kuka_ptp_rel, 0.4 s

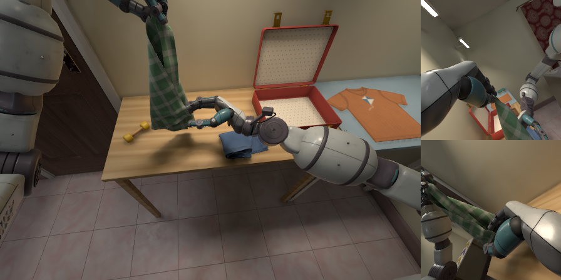R joints 58 54 -55 121 113 -6 30, 594 11 206, -15 99 -3, 99 15 -1, 40, tips 22 28 153, 30 88 155, 6 88 155. L joints 81 30 -21 100 119 -81 -34, 652 59 456, -15 -65 -74, 4 75 -66, 0, tips 21 -52 153, 32 -64 155, 5 -59 153. Torso joints 436. Base. Head -6 54. Camera 210 -8 600, 59 -6 -81, -10 -99 0

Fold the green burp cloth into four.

; hold
